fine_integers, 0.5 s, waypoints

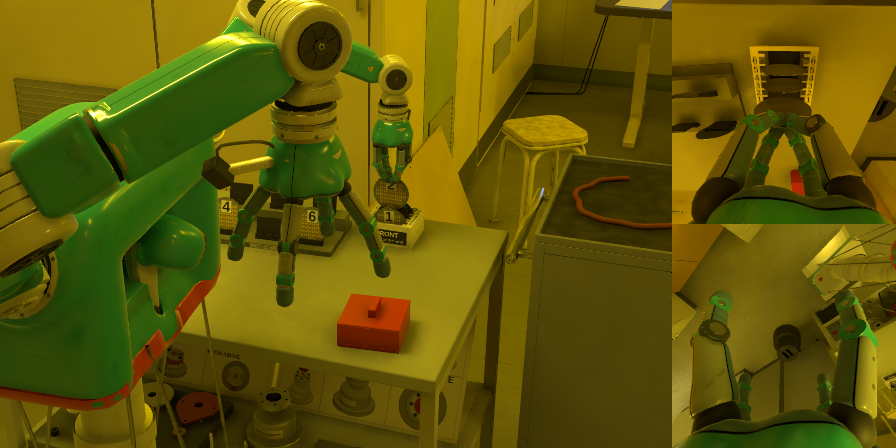R 418 -311 1355, 0 0 -100, -1 100 0, 126, tips 0 -73 123, 72 0 123, 0 72 123, -72 0 123. L 287 701 1024, 0 -1 -100, 77 64 0, 0, tips 0 6 123, 7 0 123, 0 -7 123, -7 0 124. Base. Camera 664 -1104 1777, -24 87 -42, 97 26 -1
41753,-31137,135503,127,-31402,-20,12610,0,-7261,12319,7240,0,12327,0,7240,12327,-7241,0,12326,28703,70103,102374,13231,28419,-116,0,0,650,12322,686,0,12284,0,-690,12307,-665,0,12372,0,0,0

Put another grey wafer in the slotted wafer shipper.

41777,-31132,135498,126,-31397,-19,12610,0,-7253,12323,7235,0,12329,0,7235,12329,-7235,0,12329,28822,70075,97771,13300,28334,-128,0,0,-245,11826,-512,100,11583,-100,511,11606,735,100,11571,2,0,-2
